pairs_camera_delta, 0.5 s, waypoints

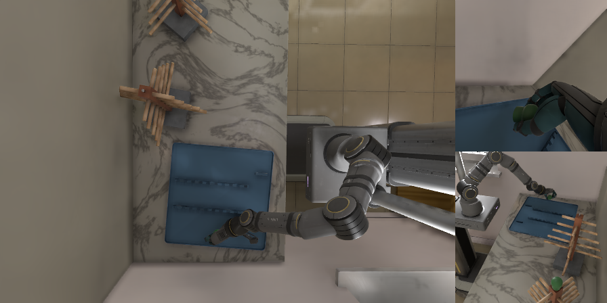R -48 328 1027, -24 21 95, -84 44 -31, 22, tips 15 12 105, 18 45 100, 3 48 98. Base. Camera 1106, 3 3 -100

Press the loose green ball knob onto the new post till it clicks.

position x=+59 y=+6 z=+10 rotation rx=-20.1 ry=+9.0 rz=+8.3 grip=-15 thumb thumb_x=+0 thumb_y=+10 thumb_z=-1 index index_x=+0 index_y=-7 index_z=-3 middle middle_x=+1 middle_y=-5 middle_z=-3 | base forward=+0 left=+0 turn_left=+0.0
